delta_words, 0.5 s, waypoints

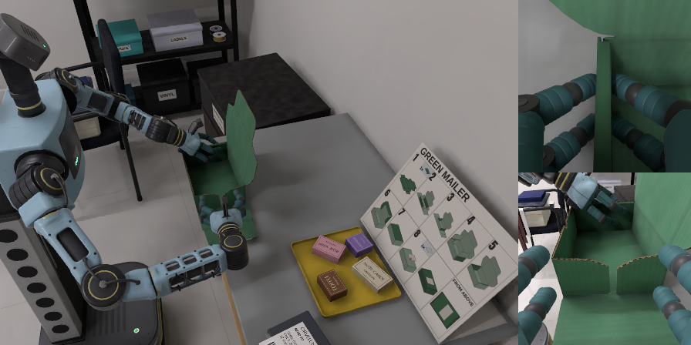R -125 918 915, -23 17 96, 97 0 23, 79, tips 19 -48 131, 19 48 131, -19 48 131, -19 -48 131. L -166 988 1231, 77 60 24, 29 1 -96, 3, tips 18 9 130, 19 -10 129, -19 -8 130, -19 11 128. Base. Camera 1815, -1 66 75, 100 2 0

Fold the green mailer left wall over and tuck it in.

R left 62 down 53 near 70 tipnear 7 cw 11 tipright 1 open 1t500500500i500500500m500500500r500500500 L down 1 cw 1 close 3t500477487i500530480m500534475r500474484 B500500500
